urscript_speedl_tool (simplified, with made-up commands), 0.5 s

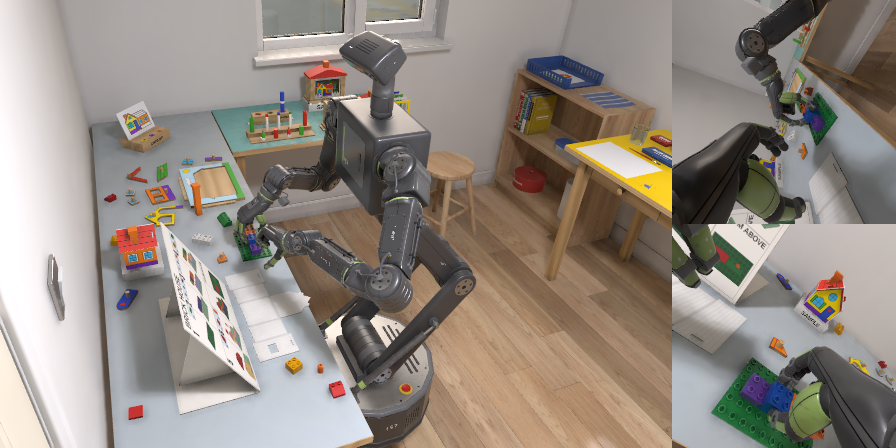R -239 1068 1485, 0 100 -2, -92 -1 -38, 28, tips 15 22 124, 23 66 126, 6 65 125, -10 43 56, -22 42 51. L -176 996 1304, -57 81 9, 29 31 -90, 65, tips 15 -7 124, 23 -87 125, 7 -87 125, -10 -40 66, -22 -39 60. Base. Camera 1109, 2 56 83, 100 -3 0

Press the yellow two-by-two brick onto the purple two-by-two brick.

right: speedl(in_tool([-0.020, 0.001, -0.079, -0.17, 0.01, 0.01]), a=5)
right: rq_move(108)
right: set_thumb([0.001, -0.023, 0.000])
right: set_index([0.001, 0.033, 0.000])
right: set_middle([0.000, 0.034, 0.001])
right: set_ring([0.000, -0.002, 0.009])
right: set_little([0.001, -0.005, 0.011])
left: speedl(in_tool([-0.057, 0.116, 0.002, -0.16, -0.13, -0.64]), a=5)
left: rq_move(103)
left: set_thumb([0.001, -0.003, 0.000])
left: set_index([0.001, 0.005, 0.000])
left: set_middle([0.000, 0.004, 0.001])
left: set_ring([0.000, -0.001, 0.000])
left: set_little([0.001, 0.000, 0.000])
set_base([0.000, 0.000, 0.000])
